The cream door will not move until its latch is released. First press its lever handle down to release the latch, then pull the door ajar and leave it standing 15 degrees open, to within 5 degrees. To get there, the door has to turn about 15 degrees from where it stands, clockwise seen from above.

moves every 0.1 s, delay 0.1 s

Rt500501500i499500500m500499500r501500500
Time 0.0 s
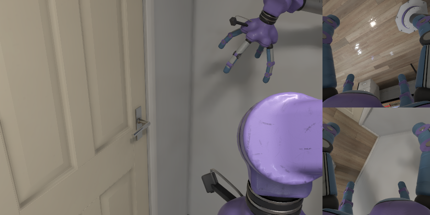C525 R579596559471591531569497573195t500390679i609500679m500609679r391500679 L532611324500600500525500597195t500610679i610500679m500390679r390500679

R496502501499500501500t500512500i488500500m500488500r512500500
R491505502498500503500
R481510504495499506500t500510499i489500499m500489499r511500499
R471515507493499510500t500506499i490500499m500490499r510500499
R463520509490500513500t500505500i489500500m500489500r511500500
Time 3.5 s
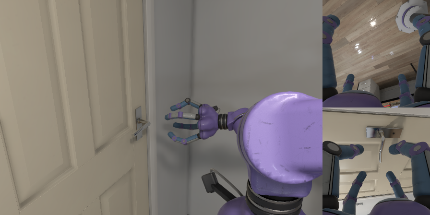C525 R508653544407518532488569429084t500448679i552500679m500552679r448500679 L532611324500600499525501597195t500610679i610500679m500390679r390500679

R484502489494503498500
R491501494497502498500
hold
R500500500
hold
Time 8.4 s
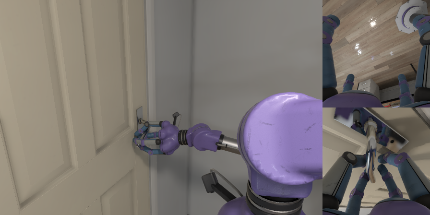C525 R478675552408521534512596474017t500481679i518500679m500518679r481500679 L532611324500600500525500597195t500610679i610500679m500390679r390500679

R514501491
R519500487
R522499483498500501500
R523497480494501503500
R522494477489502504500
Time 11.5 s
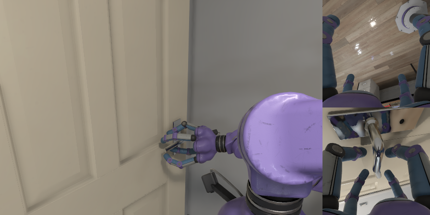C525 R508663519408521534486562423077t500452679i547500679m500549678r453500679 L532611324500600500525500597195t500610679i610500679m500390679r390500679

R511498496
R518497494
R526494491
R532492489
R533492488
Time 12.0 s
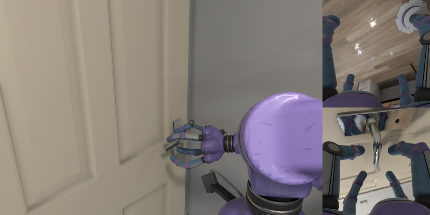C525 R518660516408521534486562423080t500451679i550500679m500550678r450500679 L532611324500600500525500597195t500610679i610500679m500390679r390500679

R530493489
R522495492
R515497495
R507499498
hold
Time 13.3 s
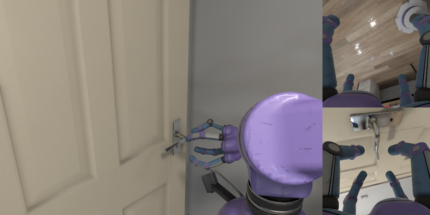C525 R530658511408521534486562423080t500451679i550500679m500550678r450500679 L532611324500600500525500597195t500610679i610500679m500390679r390500679

done
